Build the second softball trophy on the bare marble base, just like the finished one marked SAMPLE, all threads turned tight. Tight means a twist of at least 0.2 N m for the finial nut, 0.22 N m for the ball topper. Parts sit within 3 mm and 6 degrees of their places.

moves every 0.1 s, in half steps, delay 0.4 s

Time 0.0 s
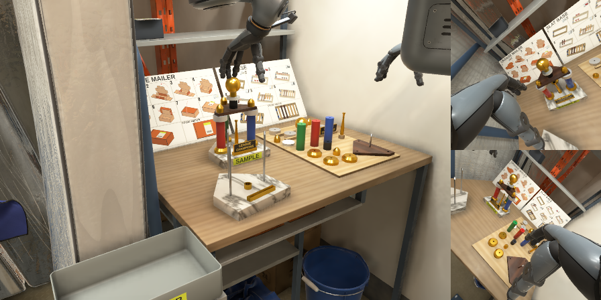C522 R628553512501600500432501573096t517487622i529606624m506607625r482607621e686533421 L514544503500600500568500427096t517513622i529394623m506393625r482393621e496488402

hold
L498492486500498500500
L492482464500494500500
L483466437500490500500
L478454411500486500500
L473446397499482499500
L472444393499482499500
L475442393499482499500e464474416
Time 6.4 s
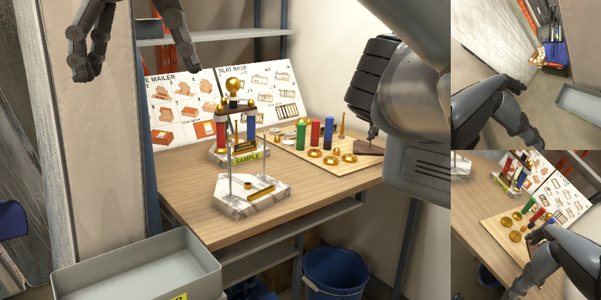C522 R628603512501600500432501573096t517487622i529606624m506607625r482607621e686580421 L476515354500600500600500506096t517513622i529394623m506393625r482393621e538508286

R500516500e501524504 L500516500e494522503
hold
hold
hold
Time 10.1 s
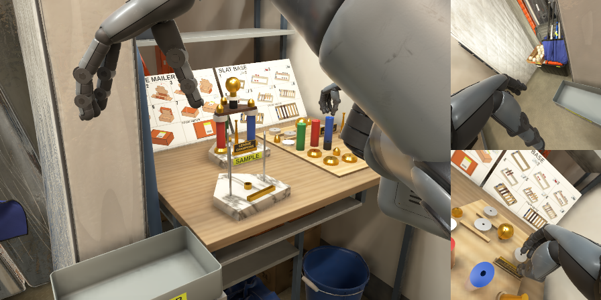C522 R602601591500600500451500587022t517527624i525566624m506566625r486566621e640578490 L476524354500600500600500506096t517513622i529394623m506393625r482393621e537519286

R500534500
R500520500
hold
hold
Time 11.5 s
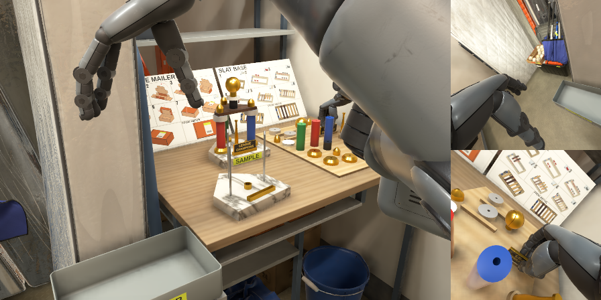C522 R602615592500600500450500587010t517534624i525561624m506560625r486559621e640582487 L476524354500600500600500506096t517513622i529394623m506393625r482393621e537519286

Ri500495500
Rt501508498i500499499m500497499
Rt502516496i500496498m500494499r500499500
Rt503522493i499493496m500493498r500498499
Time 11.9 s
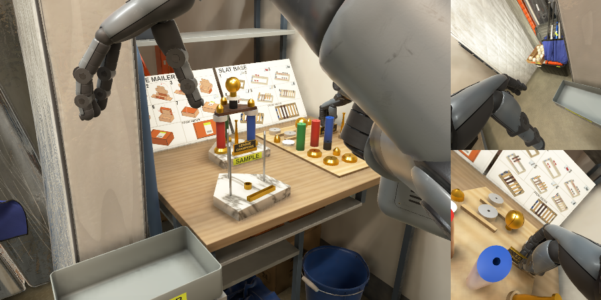C522 R602615592500600500450500587004t516536624i524557625m506556625r487554622e640582487 L476524354500600500600500506096t517513622i529394623m506393625r482393621e537519286

Ri499490496m500493497
R500486500t502519493m500492496r500497499
R500462500
R496432496
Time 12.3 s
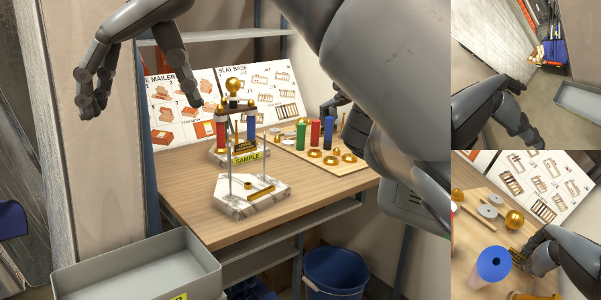C522 R602615592500600500450500587002t517537624i524555625m506555625r487555621e640582487 L476524354500600500600500506096t517513622i529394623m506393625r482393621e537519286

R492408488
R483404475
R466414458500498500500
R450436440500496500500
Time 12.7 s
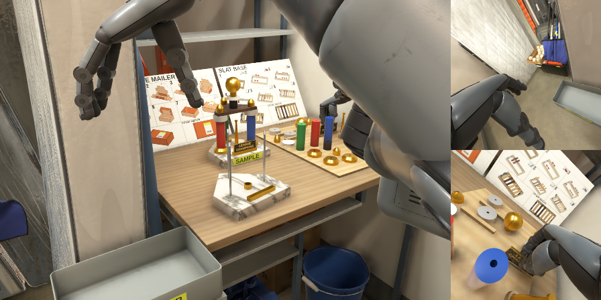C522 R602612592500600500450500587001t517538624i524555625m506554625r487554621e640581488 L476524354500600500600500506096t517513622i529394623m506393625r482393621e537519286

R435452424499494499500
R426466411499494499500
R420472405499494501500
R419474401499494501500
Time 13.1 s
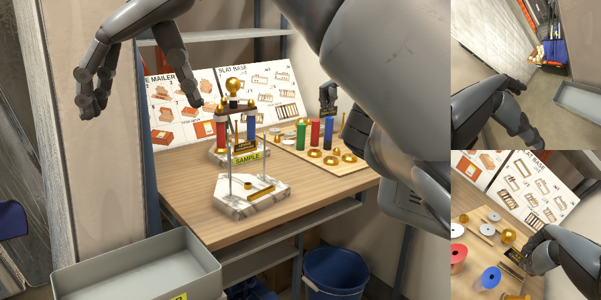C522 R598593586500600501450500586001t517538624i524556625m506554625r487554621e640579489 L476524354500600500600500506096t517513622i529394623m506393625r482393621e537519286

R419474401
R421474399497494500500
R423474396497494500500
R426474397500494500500
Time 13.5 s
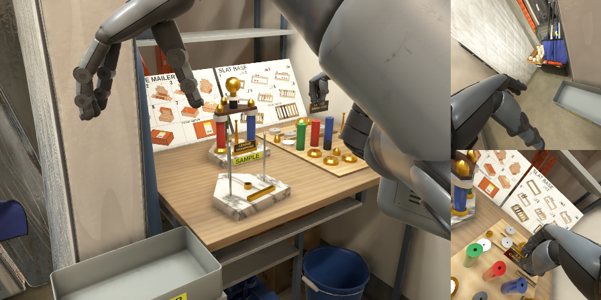C522 R585585571501600501447500585001t517538624i524556625m506554625r487554621e638584486 L476524354500600500600500506096t517513622i529394623m506393625r482393621e537519286

R431476395500494500500
R432476394497494500500
R435474394497494500500
R438474391499494501500m500491496
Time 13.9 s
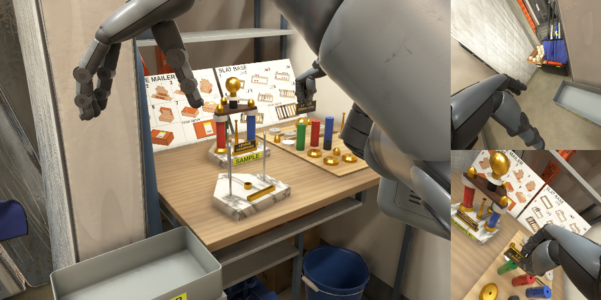C522 R566578547500600500443500582001t517538624i524556625m506554625r487554621e631588483 L476524354500600500600500506096t517513622i529394623m506393625r482393621e537519286

R441474389499494501500
R444474386500494500500e474474519
R447474386500494500500e505438558
R449478386499494499500e504414570
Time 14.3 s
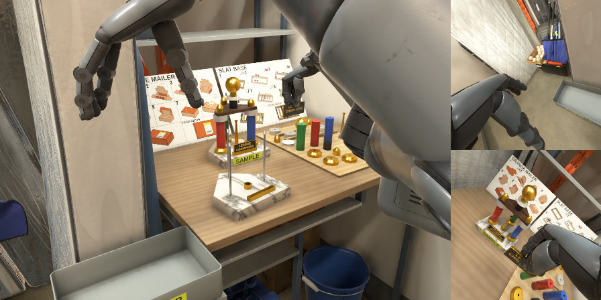C522 R551573524500600500440500580001t517538624i524556625m506554625r487554621e622590480 L476524354500600500600500506096t517513622i529394623m506393625r482393621e537519286

R449478386497494500500e483406559
R451480388497496500500e466410543
R451484390497496500500e449416525
R454496401497496500500e449430512
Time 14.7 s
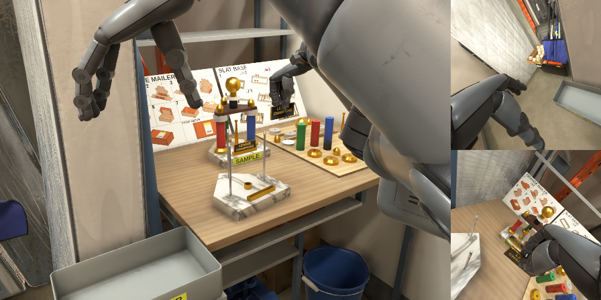C522 R538567499500600501437499577000t517538624i524555625m506554625r487553620e617584485 L476524354500600500600500506096t517513622i529394623m506393625r482393621e537520286

R462518418499496501500e462446506
R473548441499496501500e490464509
R485578463e508472512
R492600483e521500508
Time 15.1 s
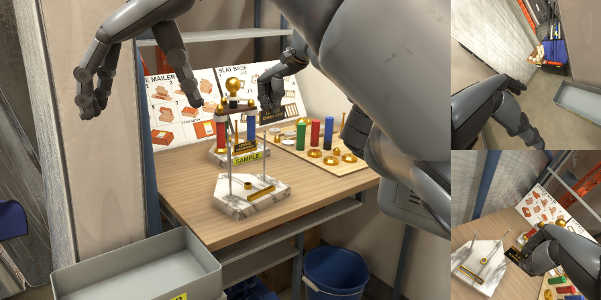C522 R529563478500600501434499576000t517538624i524556625m506554625r487553620e609564494 L476524354500600500600500506096t517513622i529394623m506393625r482393621e537519286

R496614496e528532501
R500606500e527540497
R501582499
R500548500t502518494m500491495r500499500
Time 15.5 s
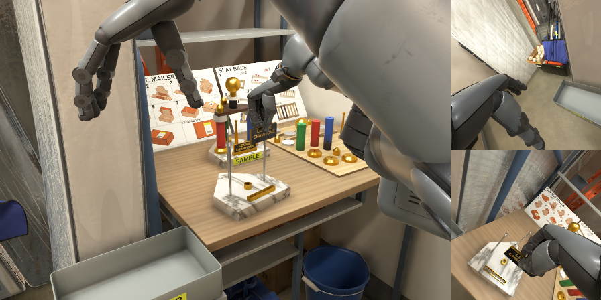C522 R521572461500600501432499574000t517538624i524556625m506554625r487553620e605555496 L476524354500600500600500506096t517513622i529394623m506393625r482393621e537520286

R500520500
hold
hold
hold
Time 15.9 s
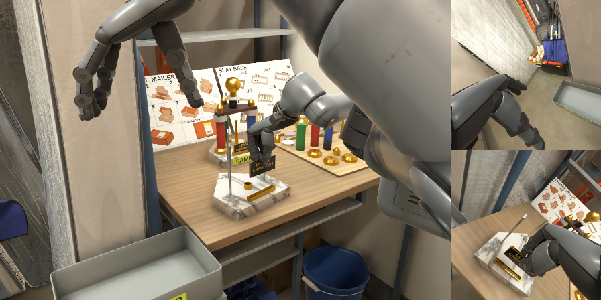C522 R520594460500600501432499574000t517538624i524556625m506554625r487553620e610561495 L476524354500600500600500506096t517513622i529394623m506393625r482393621e537520286

R500514500503498494500
R497530500506496489500
R496534498509496489500
R496530498509498489500
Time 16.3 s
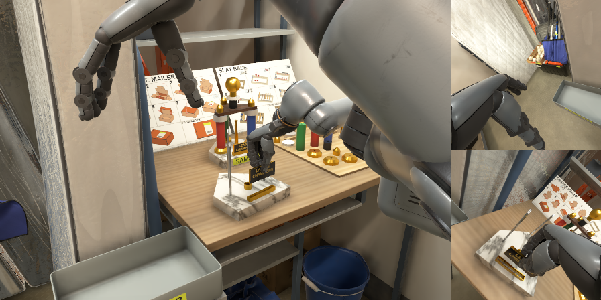C522 R520597460500600501432499574001t517538624i524555625m506554625r487553621e610563495 L476524354500600500600500506096t517513622i529394623m506393625r482393621e537520286

R499522499
R500514500501498499500
R500510500
R500508500
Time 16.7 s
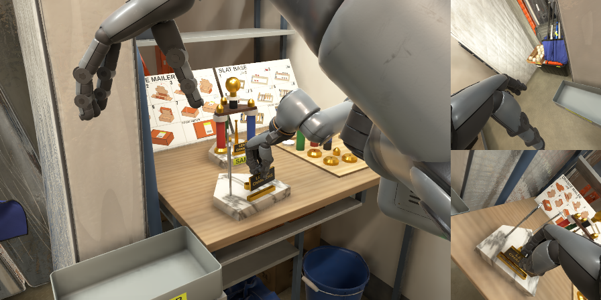C522 R520602460506600505431501572001t517538624i524555625m506554625r487553621e608563494 L476524354500600500600500506096t517513622i529394623m506393625r482393621e537520286

hold
hold
hold
hold
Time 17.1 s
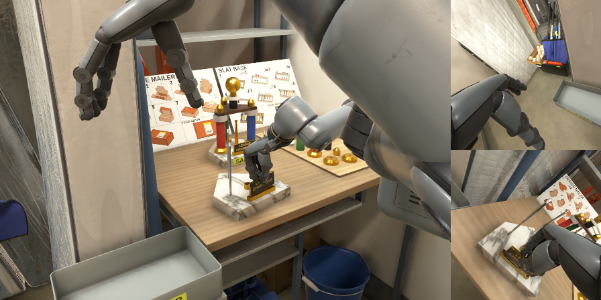C522 R520606460508599507430501571001t517538624i524555625m506554625r487553621e607564493 L476524354500600500600500506096t517513622i529394623m506393625r482393621e537520286

R499502499
R496504496
R496508496m500490495
R499510499
R501510501496500504500
R504508502493500510500
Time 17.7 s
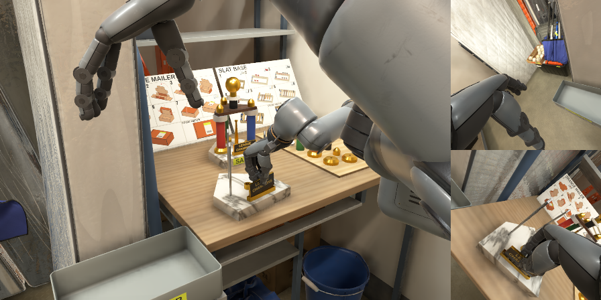C522 R520606460508599507430501572001t517538624i524555625m506554625r487553621e607564493 L476524354500600500600500506096t517513622i529394623m506393625r482393621e537520286

R506508503491500511500e529502508
R506506503493500510500
R503504503494500505500
hold
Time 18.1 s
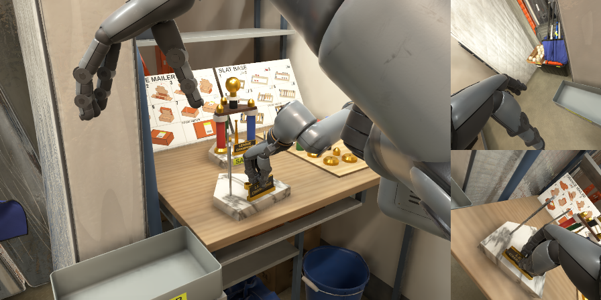C522 R520608460506600505430501572001t517538624i524555625m506554625r487553621e607565493 L476524354500600500600500506096t517513622i529394623m506393625r482393621e537520286

hold
hold
Rt500509497i500495498m500495497
Rt501500500i500499500m500499500
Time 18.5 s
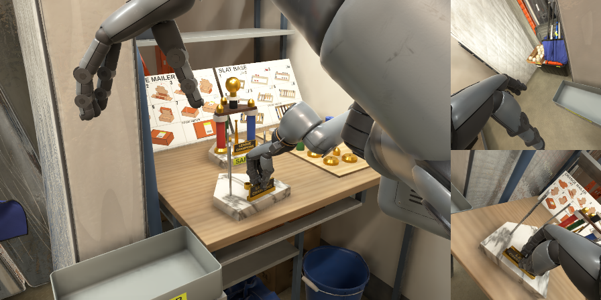C522 R520609460501600500430500571001t517538624i524555625m506554625r487553621e612566494 L476524354500600500600500506096t517513622i529394623m506393625r482393621e537519286

Rt500499500i500501500m500501500r500501500
Rt500499500i500502500m500502500r500502500
Rt500499500i500503500m500503500r500503500
Rt500498500i500503500m500503500r500504500
Rt500493500i501508500m500509500r499509500
Rt500492500m500509500r499509500
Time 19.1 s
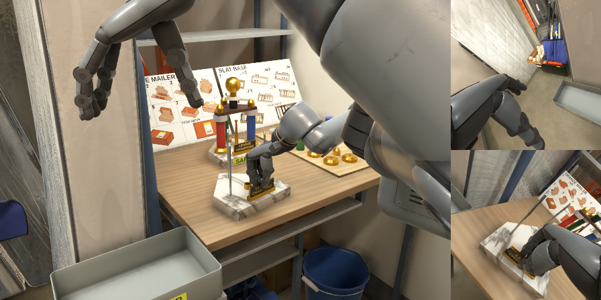C522 R520609460501600500430500571003t517536624i524556625m506554625r487553621e612566494 L476524354500600500600500506096t517513622i529394623m506393625r482393621e537519286

Rt500494499r499508500
hold
hold
hold
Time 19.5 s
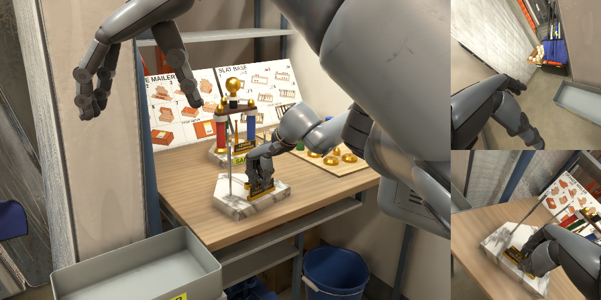C522 R520609460501600500430500571008t517534624i525559625m506558625r487557621e612566494 L476524354500600500600500506096t517513622i529394623m506393625r482393621e537519286

hold
hold
R500488500
R500468500
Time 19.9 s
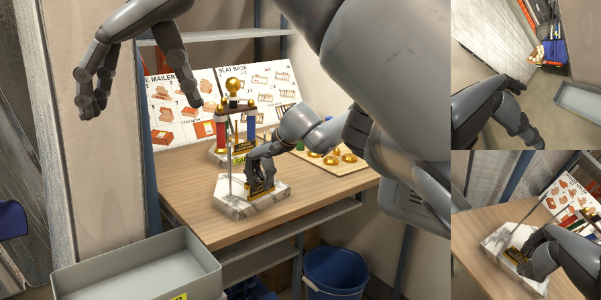C522 R520609460501600500430500571022t517527623i525566625m506566625r486566621e613566494 L476524354500600500600500506096t517513622i529394623m506393625r482393621e537519286

R500440500
R501412501
R506398503e487460512
R510392507e492454515
R523398519499498501500e511460515
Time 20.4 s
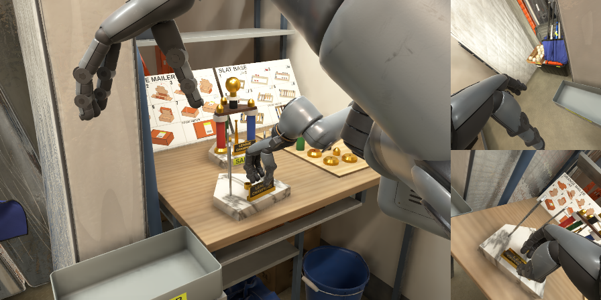C522 R520606460501600500430500571022t517527623i525566625m506566625r486566621e612565494 L476524354500600500600500506096t517513622i529394623m506393625r482393621e537519286

R541408533497496503500e543466520
R553426543494494503500
R559442549493492504500
R549468542
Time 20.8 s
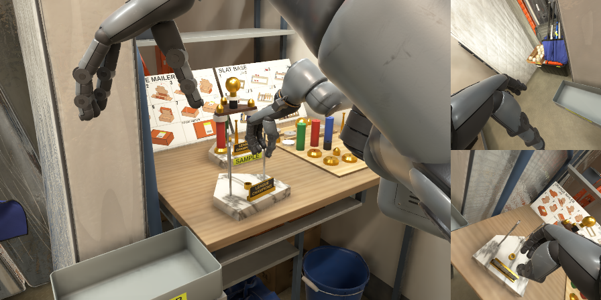C522 R521582461500600500430500571022t517527623i525566625m506566625r486566621e610557497 L476524354500600500600500506096t517513622i529394623m506393625r482393621e537520286

R526502522499498501500
R507518507
hold
hold
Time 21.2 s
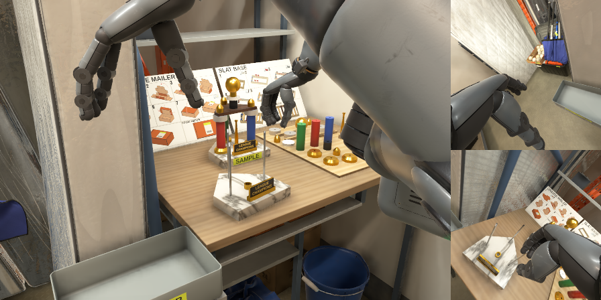C522 R533567470497600496427500568022t517527623i525566625m506566625r486566621e623552501 L476524354500600500600500506096t517513622i529394623m506393625r482393621e537519286

hold
hold
Rt500499500i500502500m500500499
Rt500491502i501512502m500491493r500495498
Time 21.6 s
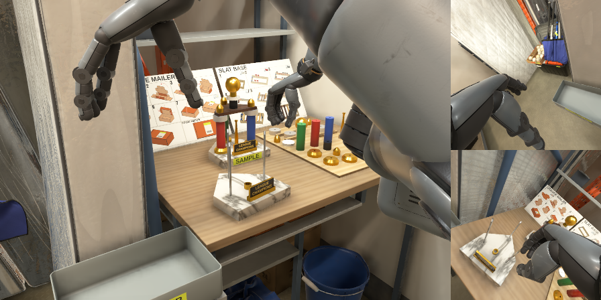C522 R535570472497600496426501568022t517527623i525566625m506566625r486566621e630553501 L476524354500600500600500506096t517513622i529394623m506393625r482393621e537519286

Rt500477502i503525502m500481477r501482486
Rt500468500i503530500m500480463r502473465
Rt501470497i503527497m500487463r501480455
Rt500480496m500497478r500492466
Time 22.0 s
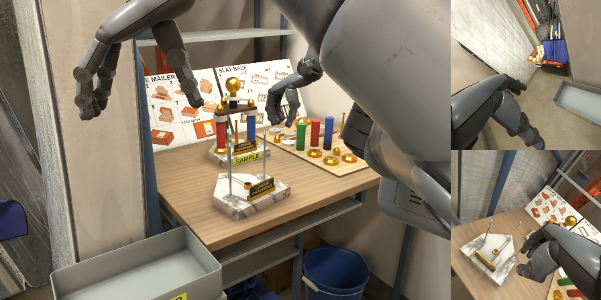C522 R535570472497600496426501568023t517527623i525567625m506565624r486566621e629553501 L476524354500600500600500506096t517513622i529394623m506393625r482393621e537519286

Rm500499490r500501481
Rm500500495r500501492
Rm500500495
Rr500500498
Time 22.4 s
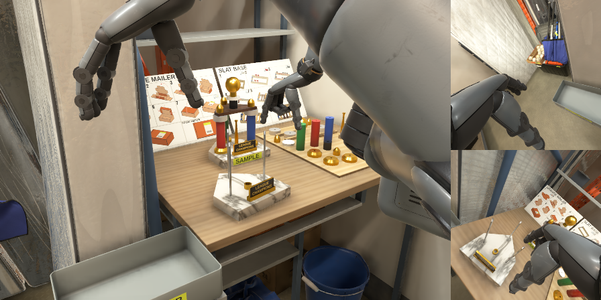C522 R535569472497600496426501568062t517494624i529601625m506543584r487539580e629553501 L476524354500600500600500506096t517513622i529394623m506393625r482393621e537519286

hold
hold
hold
hold
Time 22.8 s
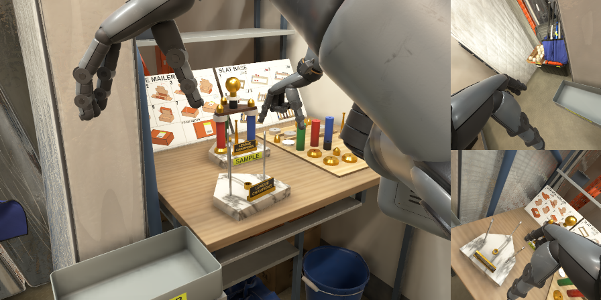C522 R535570472497600496426501568071t517487622i529605624m506544576r487540567e629553501 L476524354500600500600500506096t517513622i529394623m506393625r482393621e537519286

hold
R500492500500482500500t500509502i500497501
R501486501499464499500t500515502i499492501
R508484506499450499500t500517501i499488501
R516488515499444501500i499488500
R542512537494462503500t500503500i499490500
R570540558491486502500t500502500i500496500
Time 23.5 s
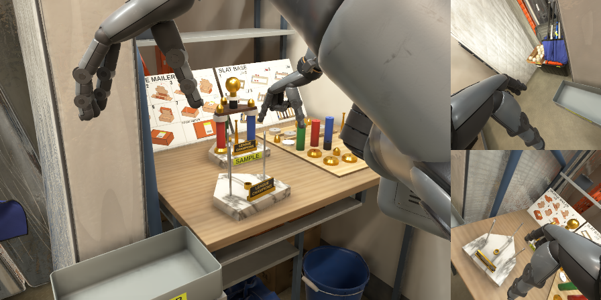C522 R535568472498600495420501560066t517491623i529603624m506544575r487540567e630552501 L476524354500600500600500506096t517513622i529394623m506393625r482393621e537519286

R585556569490500504500t500501500i500497500
R586558570490504504500
R586558570489506502500
R586560570490506501500
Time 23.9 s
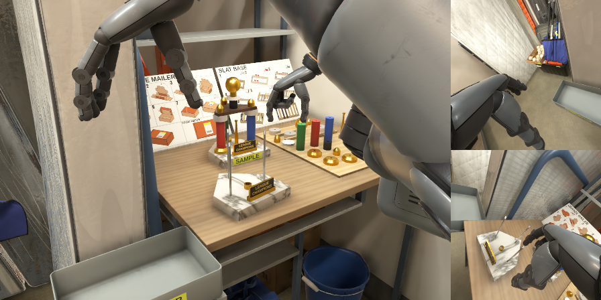C522 R541569478499600492406501533045t517504624i527588625m506544575r487540567e643552500 L476524354500600500600500506096t517513622i529394623m506393625r482393621e537519286

R585562571490504501500
R585562571490504501500
R588560571490506501500 L501500501
R588560571491506502500
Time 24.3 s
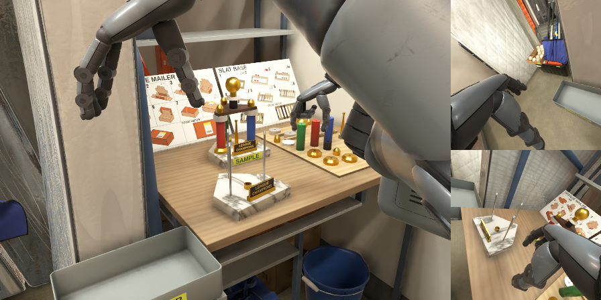C522 R560581493495599485406501535043t517506623i527587625m506544575r487540567e672549489 L476524354500600500600500506096t517513622i529394623m506393625r482393621e537519286

R588560571491504502500
R585560571490504501500
R582558568490504501500
R578554564490504501500
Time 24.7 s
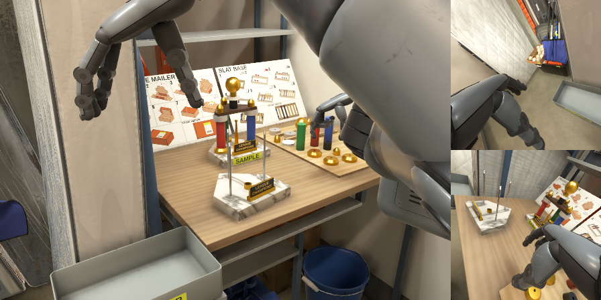C522 R579594508493597478408502538043t517506623i527587625m506544575r487540567e687550477 L476524354500600500600500506096t517513622i529394623m506393625r482393621e537519286

R562542552493502501500
R541528536497502500500
R521516516
hold
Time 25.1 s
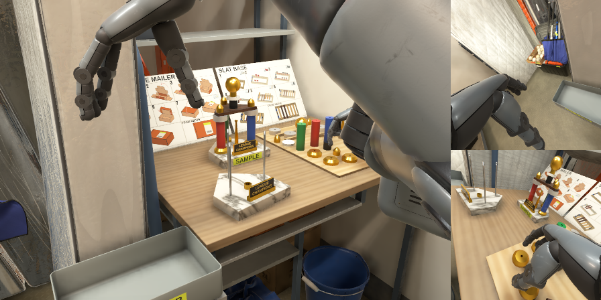C522 R595605521490595472409503541043t517506623i527587625m506544575r487540567e691558469 L476524354500600500600500506096t517513622i529394623m506393625r482393621e537519286

R500500500500500500500
hold
hold
R499518501
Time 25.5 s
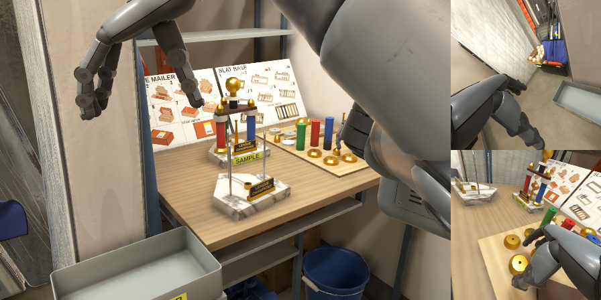C522 R605612529489594468409503542043t517506623i527587625m506544575r487540567e691561468 L476524354500600500600500506096t517513622i529394623m506393625r482393621e537519286

R497536503
R499542501
R500536500
R500522500
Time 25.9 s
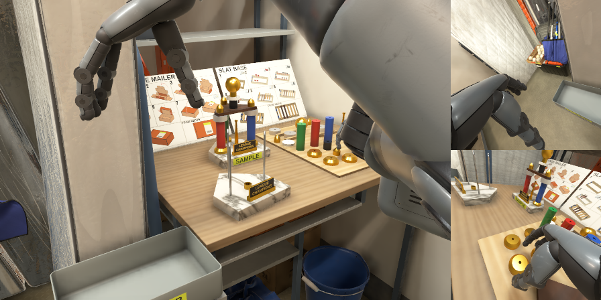C522 R605612529489594468409503542043t517506623i527587625m506544575r487540567e691561468 L476524354500600500600500506096t517513622i529394623m506393625r482393621e537519286

hold
hold
hold
Rt500502500i500498500
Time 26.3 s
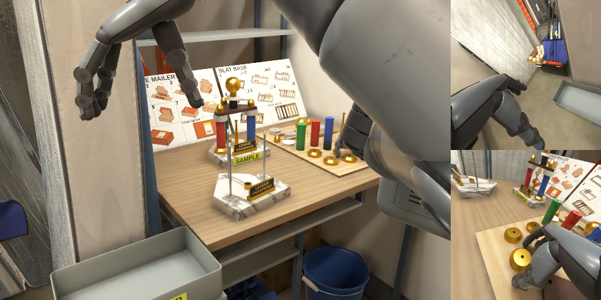C522 R605621529489594468409503542043t517506623i527587625m506544575r487540567e689565468 L476524354500600500600500506096t517513622i529394623m506393625r482393621e537519286

Rt500504500i500496500
Ri500496500
Rt500504500i500495500
Rt500504500i500495500
Rt500504500i500495500
Rt499505500i499495500
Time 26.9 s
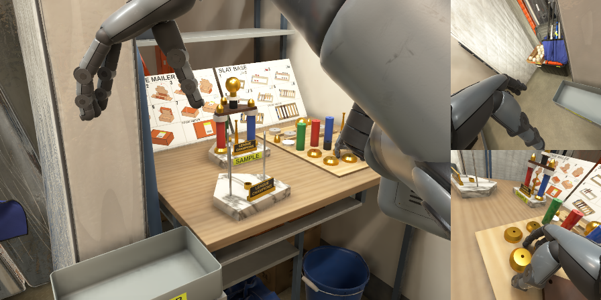C522 R605621529489594468409504542042t517506623i527585625m506544575r487540567e689565468 L476524354500600500600500506096t517513622i529394623m506393625r482393621e537519286

Ri499495500
Rt499505500i499495500
Ri499494500
R500504500t500505500i500494500
Rt500505500i500494499
Ri500495499
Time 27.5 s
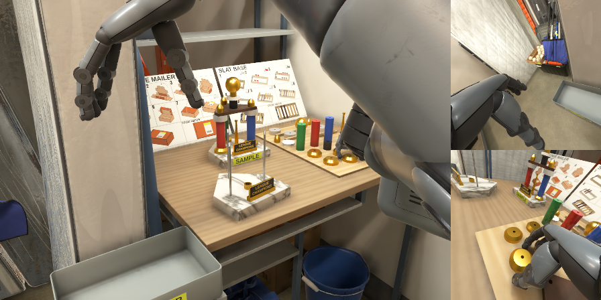C522 R605621529489594468409504542037t517508623i526579625m506544575r487540567e689565468 L476524354500600500600500506096t517513622i529394623m506393625r482393621e537519286

Rt500511500i499490498m500500497r500500497
Rt501517499i499485497
Rt501518498m500500497r500500497
R500500500t501519498i499484496m500500497r500500497
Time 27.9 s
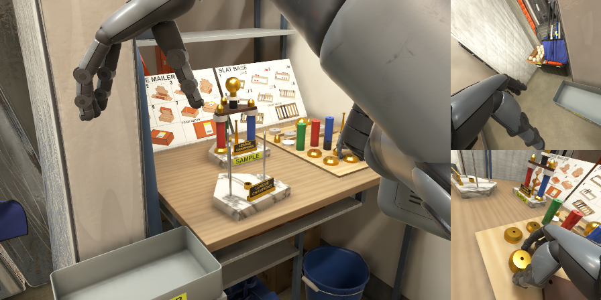C522 R605621529489594468409503542032t517510623i526574625m506544575r487540567e689565468 L476524354500600500600500506096t517513622i529394623m506393625r482393621e537519286

R497478500m500500497r500500497
R492452500t501518498m500500497r500500497
R473432492500496500500m500500497r500500497e501470516
R450424484500492500500
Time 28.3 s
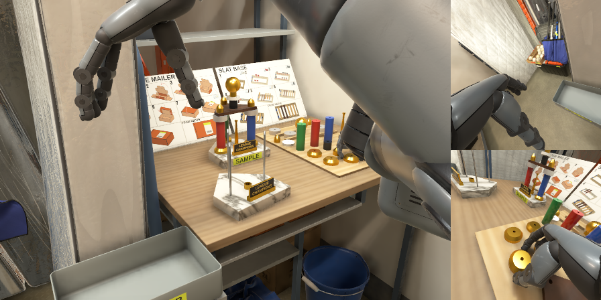C522 R605621529489594468409504542031t517511624i526572625m506544572r487540564e689565468 L476524354500600500600500506096t517513622i529394623m506393625r482393621e537519286

R417432475500488500500t504518498m500500497r500501497
R394448470500486500500
R384458468500484500500m500500497
R380460467500482500500m500501498r500501499
